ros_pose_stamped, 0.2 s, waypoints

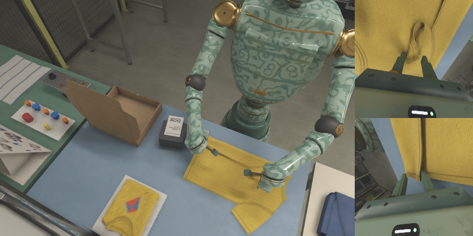R 408 -164 32, -58 0 -82, 82 0 -58, 36. L 482 148 32, -31 1 -95, -95 1 31, 41. Base. Camera 961 -14 1060, -49 -26 -83, -44 90 -3
right_pose: {position: {x: 0.4082, y: -0.1644, z: 0.0321}, orientation: {x: -0.676, y: -0.672, z: 0.213, w: 0.214}}
right_gripper: {position: 0.0360}
left_pose: {position: {x: 0.4822, y: 0.1483, z: 0.0316}, orientation: {x: 0.695, y: -0.702, z: -0.113, w: 0.105}}
left_gripper: {position: 0.0405}
base: {forward: 0.0000, left: 0.0000, turn_left: 0.000}

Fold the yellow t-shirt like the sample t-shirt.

right_pose: {position: {x: 0.4172, y: -0.1633, z: 0.0312}, orientation: {x: -0.684, y: -0.681, z: 0.183, w: 0.186}}
left_pose: {position: {x: 0.4931, y: 0.1480, z: 0.0313}, orientation: {x: 0.698, y: -0.705, z: -0.093, w: 0.085}}
